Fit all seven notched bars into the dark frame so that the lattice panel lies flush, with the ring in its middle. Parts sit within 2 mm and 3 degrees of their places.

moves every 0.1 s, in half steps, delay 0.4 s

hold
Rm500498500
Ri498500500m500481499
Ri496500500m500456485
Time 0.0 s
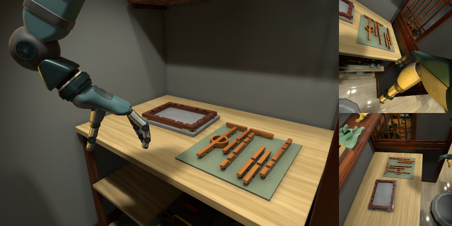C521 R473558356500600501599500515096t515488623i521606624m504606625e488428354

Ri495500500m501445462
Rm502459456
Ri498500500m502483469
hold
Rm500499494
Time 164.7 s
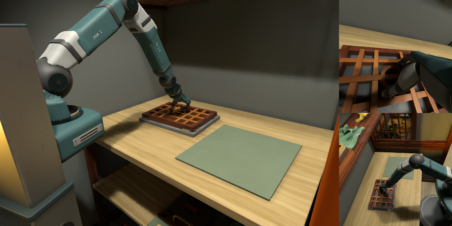C521 R512601517477592531593512534057t515498625i515595626m506544574e465480448

R446464433
R446470433498500501500
R456476442
R467484460
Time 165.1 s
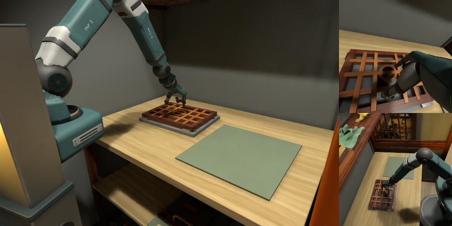C521 R506588508478592531593511534057t515497625i515596626m506544574e459468440

R482494480
hold
R500500500
R500500500
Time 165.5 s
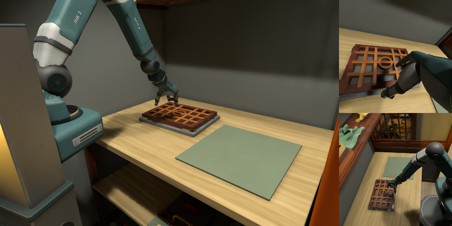C521 R496582494478593531593511534057t515497625i515596626m506544574e451458430

hold
hold
hold
hold
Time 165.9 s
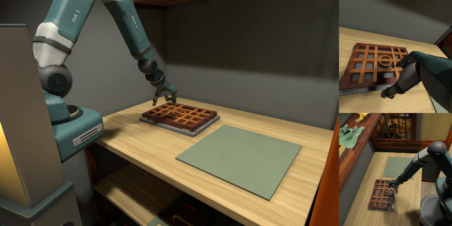C521 R494581493478593530593512534057t515497625i515596626m506544574e449457428

hold
hold
hold
hold
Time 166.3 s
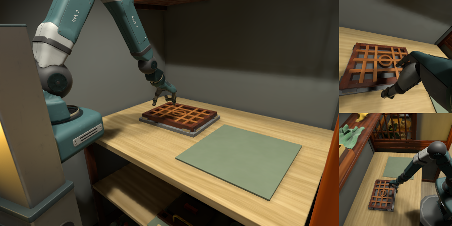C521 R494582493477593530593512534057t515497625i515596626m506544574e449457428

hold
hold
hold
hold
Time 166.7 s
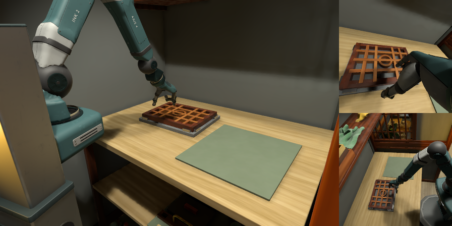C521 R494582493477593530593512534057t515497625i515596626m506544574e449457428

done
